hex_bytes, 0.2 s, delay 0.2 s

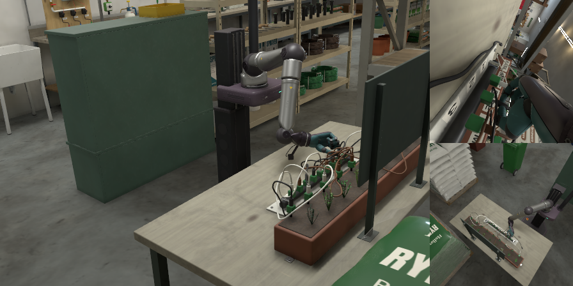R 474 766 1689, 69 29 -66, 69 -3 72, 1, tips 15 36 106, 19 57 109, 7 46 62, -10 43 56, -22 42 51. Base. Camera 845, -2 38 93, 100 6 0

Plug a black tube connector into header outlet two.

814802813800800800FFF7F37E480D7F780C81980080080E800800800800800800800800800
